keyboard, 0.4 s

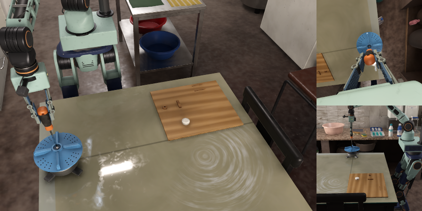R -365 716 662, 2 100 -6, -94 0 -35, 31. Base. Camera 1009, 1 71 71, 100 -2 0

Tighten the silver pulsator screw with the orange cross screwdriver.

> f1 q3 x31
